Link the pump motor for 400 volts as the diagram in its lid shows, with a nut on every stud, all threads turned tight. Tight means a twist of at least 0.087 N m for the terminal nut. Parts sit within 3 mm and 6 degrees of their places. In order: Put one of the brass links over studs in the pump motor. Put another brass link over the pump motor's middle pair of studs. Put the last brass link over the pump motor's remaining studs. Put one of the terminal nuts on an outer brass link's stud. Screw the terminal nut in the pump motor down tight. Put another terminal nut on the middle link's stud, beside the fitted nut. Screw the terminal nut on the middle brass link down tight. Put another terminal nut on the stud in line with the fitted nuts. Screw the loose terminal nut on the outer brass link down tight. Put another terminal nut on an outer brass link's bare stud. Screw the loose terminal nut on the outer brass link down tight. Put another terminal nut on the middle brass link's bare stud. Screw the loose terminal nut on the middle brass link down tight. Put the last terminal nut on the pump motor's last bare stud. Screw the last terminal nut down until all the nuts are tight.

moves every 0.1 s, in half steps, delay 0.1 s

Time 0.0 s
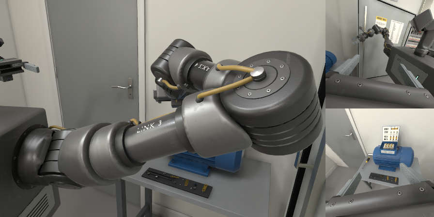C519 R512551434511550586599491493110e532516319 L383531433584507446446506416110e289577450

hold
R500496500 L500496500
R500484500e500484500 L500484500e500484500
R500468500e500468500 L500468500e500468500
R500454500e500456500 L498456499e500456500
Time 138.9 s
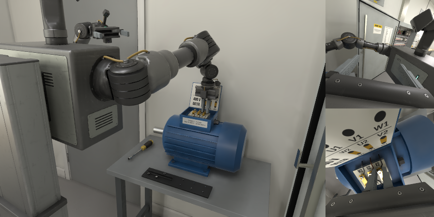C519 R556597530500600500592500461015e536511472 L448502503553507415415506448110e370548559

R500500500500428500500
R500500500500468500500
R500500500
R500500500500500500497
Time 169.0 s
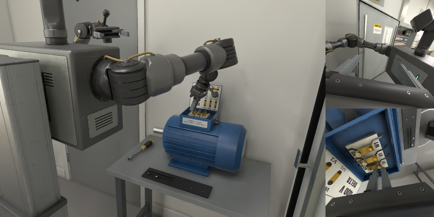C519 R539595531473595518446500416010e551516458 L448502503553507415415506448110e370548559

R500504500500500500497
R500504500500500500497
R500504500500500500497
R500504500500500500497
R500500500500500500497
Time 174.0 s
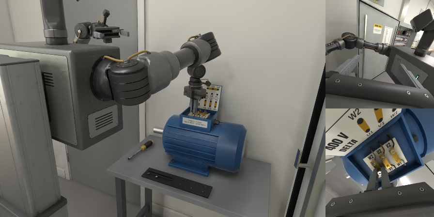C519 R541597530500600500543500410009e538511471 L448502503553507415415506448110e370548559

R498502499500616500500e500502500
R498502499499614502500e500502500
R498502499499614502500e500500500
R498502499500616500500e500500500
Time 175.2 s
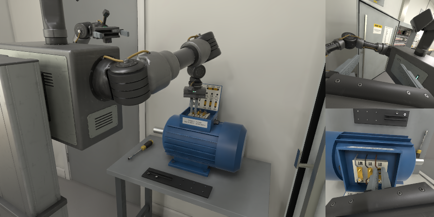C519 R540597530500600500407500536009e538512471 L447502503553507415415506448110e370548559

R500500500500608500506e499502502
R500500500500572500500
R500498500500524500500
R500498500500462500500
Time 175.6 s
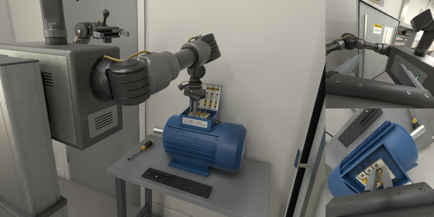C519 R540597530500600500437500578015e538513471 L447502503553507415415506448110e370548559

R500498500500412500500
R500498500500388500500e492472500
R500498500500384500500
R500498500500384500500
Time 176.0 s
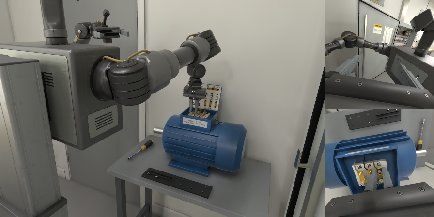C519 R540597530500600500401500517015e536508471 L448502503553507415415506448110e370548559

R498500499500386500500e496492501
R500500500500386500500
R500500500500384500500e502504499
R500498500500384500500
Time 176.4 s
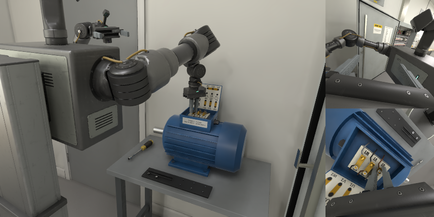C519 R540597530500600500422500438015e536507471 L448502503553507415415506448110e370548559

R501500498500386500500e502502499
R500500500500386500500e500502500
R500502500500386500500e502504499
R500500500500382500500e500500500
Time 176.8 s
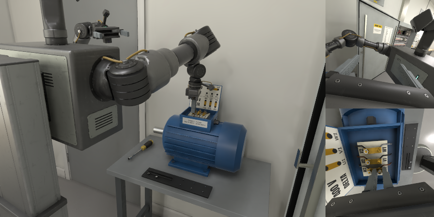C519 R540597530500600500503500400015e536507471 L448502503553507415415506448110e370548559

R500500500500384500500e500500500
R500500500500384500500e500500500
R498500499500384500500e501498498
R498500499500384500500e503502497
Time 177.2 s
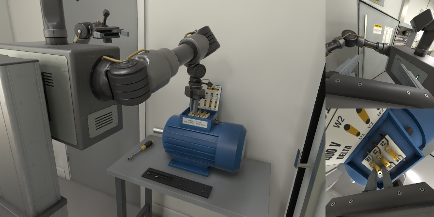C519 R540597530500600500570500429015e536507471 L448502503553507415415506448110e370548559

R500498500500386500500
R502498501500386500500e501498498
R500498500500392500493e502504499
R501500498500428500500
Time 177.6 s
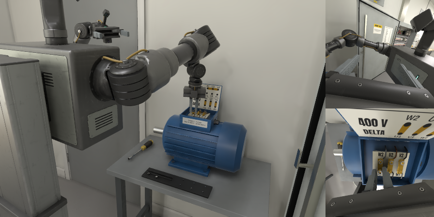C519 R540597530500600500600500509010e536507471 L448502503553507415415506448110e370548559

R500502500500470500500
hold
hold
R500500500500500500497
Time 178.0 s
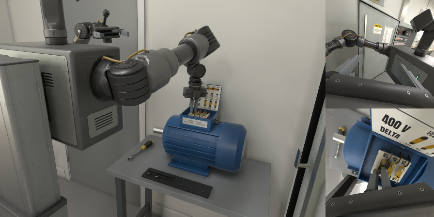C519 R540597530500600500599500516009e536507471 L448502503553507415415506448110e370548559

hold
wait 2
R500500500500548500500
R500500500500594500500
R500500500500614500500
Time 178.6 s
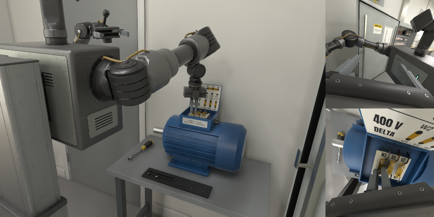C519 R540597530500600500599500483009e536509471 L448502503553507415415506448110e370548559

R500500500500614500500
R500500500502614501500e507510498
R500500500502616501500e502498499
R500500500500616500500e498494499
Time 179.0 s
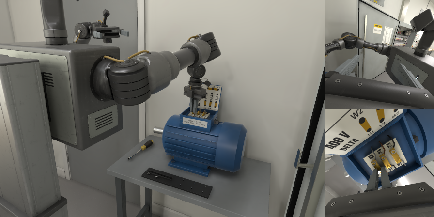C519 R540597530500600500554500416009e538511471 L448502503553507415415506448110e370548559

R500500500500616500500e500500500
R500500500500614500500e499502502
R500500500500616500500e500500500
R500500500500616500500e501498498
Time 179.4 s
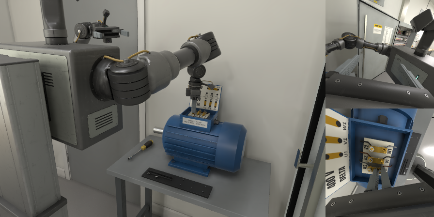C519 R540597530500600500474500403009e538511471 L448502503553507415415506448110e370548559

R500500500500618500500e500502500
R500500500500616500500e500500500
R500500500500616500500e500500500
R500500500499616502500e500500500
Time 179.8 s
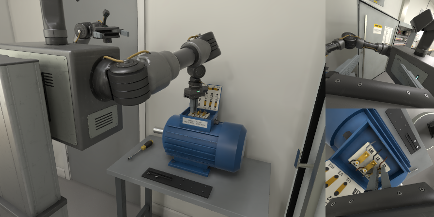C519 R540597530500600500406500465009e538511471 L448502503553507415415506448110e370548559

R500500500499614502500e500500500
R500500500500614500500e500500500
R500500500500616500500e502504499
R500500500500616500500e500502500
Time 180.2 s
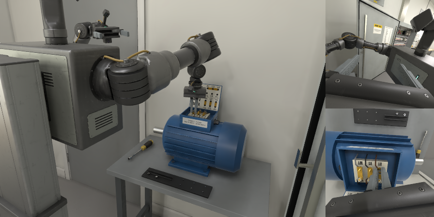C519 R540597530500600500411500546009e538512471 L448502503553507415415506448110e370548559

R500500500500608500506
R500500500500570500500
R500500500500522500500
R500500500500460500500e496486501
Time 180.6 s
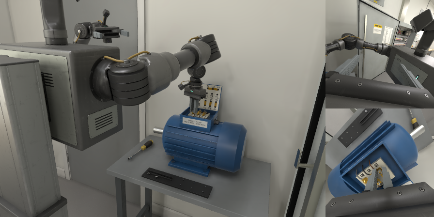C519 R541597530500600500437500577015e538513471 L448502503553507415415506448110e370548559

R498498499500412500500
R498498499500390500500
R498500499500386500500
R500500500500384500500
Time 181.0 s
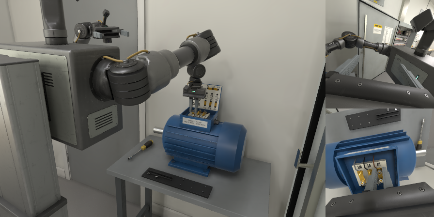C519 R540597530500600500402500517015e537509471 L447502503553507415415506448110e370548559

R502500501500384500500
R500500500500384500500e498494499
R498498499500384500500e502504499
R501500498500384500500e505506497
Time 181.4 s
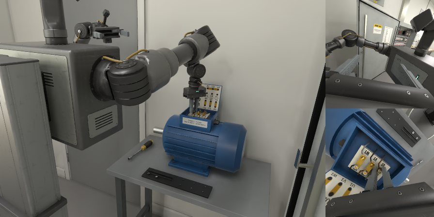C519 R540597530500600500428500430015e536507471 L447502503553507415415506448110e370548559

R500500500500386500500
R500500500500386500500e501498498
R500498500500384500500e502504499
R501500498500386500500e502502499
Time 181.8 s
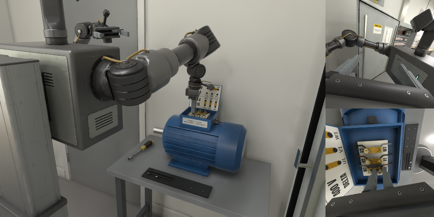C519 R540597530500600500493500400015e536507471 L447502503553507415415506448110e370548559

R500500500500384500500e501498498
R500500500500386500500e500500500
R500500500500384500500e500502500
R500500500500384500500e500502500
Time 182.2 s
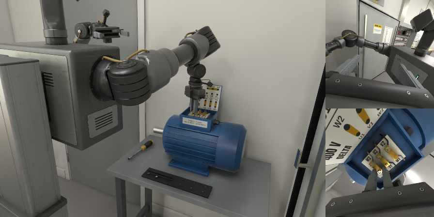C519 R540597530500600500577500436015e536507471 L448502503553507415415506448110e370548559

R500500500500384500500e501498498
R500500500500384500500e500498500
R498500499500392500493e502502499
R498500499500428500500
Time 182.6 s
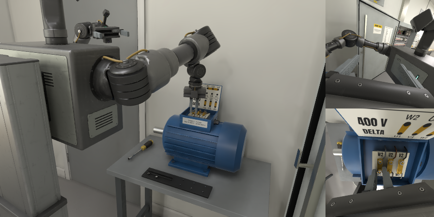C519 R540597530500600500600500502015e536507471 L448502503553507415415506448110e370548559

R500500500500470500500
hold
hold
hold
R500498500500500500497
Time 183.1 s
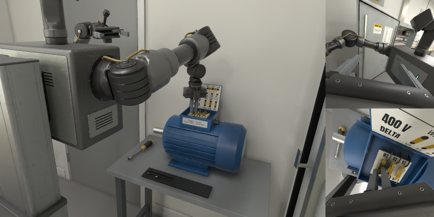C519 R540597530500600500599500516009e536507471 L448502503553507415415506448110e370548559

hold
hold
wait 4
R500496500502546501500
R500496500502594501500
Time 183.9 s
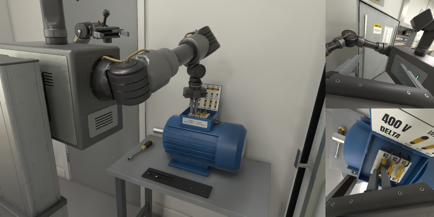C519 R540597530500600500600500505009e536508471 L448502503553507415415506448110e370548559

R500496500500616500500
R500496500500614500500e504514499
R500496500500616500500e500502500
R500496500500616500500
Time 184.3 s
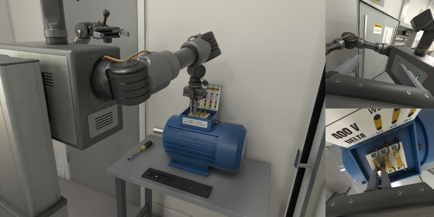C519 R540597530500600500562500422009e538511471 L448502503553507415415506448110e370548559

R500496500500616500500e500500500
R500496500500614500500e498494499
R500496500500614500500e498494499
R500496500500616500500e500498500
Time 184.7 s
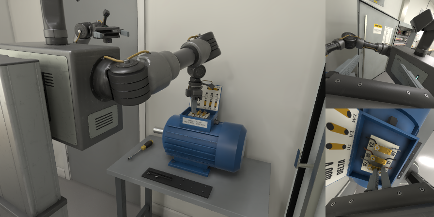C519 R540597530500600500484500401009e537511471 L448502503553507415415506448110e370548559

R500496500500614500500e500498500
R500496500500616500500e500498500
R500496500500616500500e500498500
R501496498500616500500e500496500
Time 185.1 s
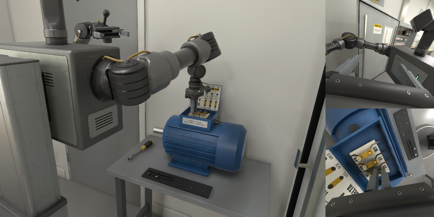C519 R540597530500600500416500446009e538511471 L448502503553507415415506448110e370548559

R501496498500616500500e500498500
R501496498498614499500e498500501
R501496498500614500500e500498500
R500496500500616500500e500500500
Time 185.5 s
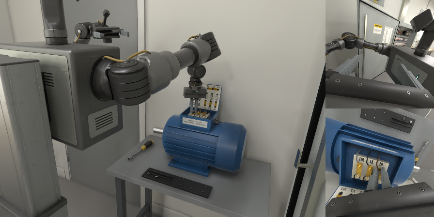C519 R540597530500600500401500516009e538511471 L448502503553507415415506448110e370548559

R500496500500616500500e500500500
R500496500500608500506
R498496499500570500500
R498496499500524500500
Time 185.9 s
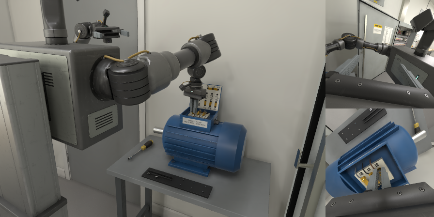C519 R540597530500600500436500577015e538513471 L448502503553507415415506448110e370548559

R499498498500460500500
R501500498500412500500e494480500
R500500500500388500500
R498500499500386500500
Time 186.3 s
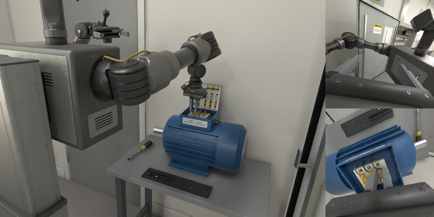C519 R540597530500600500407500537015e537510471 L448502503553507415415506448110e370548559

R498500499500384500500
R501500498500386500500
R500500500500386500500e496492501
R500500500500384500500e500502500
